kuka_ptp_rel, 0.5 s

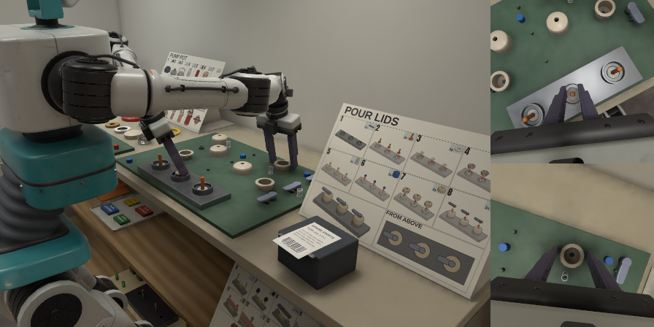R joints 82 13 -92 52 -101 70 -149, 658 -110 37, 24 4 -97, 17 -99 0, 68. L joints 89 20 -105 127 57 -79 92, 366 10 61, 35 -13 -93, -35 -94 0, 26. Torso joints 309. Base. Camera -210 -927 528, 61 70 -39, 75 -66 -1

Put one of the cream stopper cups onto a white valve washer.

R: GRIP(41.8)
L: PTP_REL {A1 -0.05, A2 0.00, A3 -0.01, A4 -0.01, A5 -0.06, A6 0.02, A7 0.02}
L: GRIP(63.6)
